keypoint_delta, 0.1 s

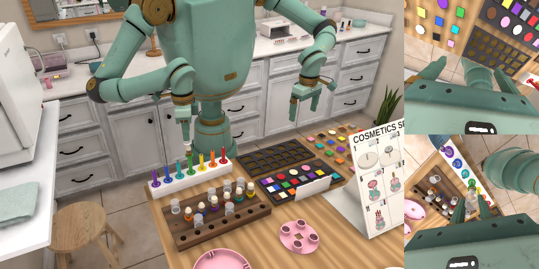R -82 505 768, 0 100 0, -1 0 100, 28. L 351 542 930, -1 100 0, -83 0 -56, 110. Base. Camera 713, -3 55 83, 100 6 0

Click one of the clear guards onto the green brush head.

R501502500499499529500499473 L500500500 B500500500
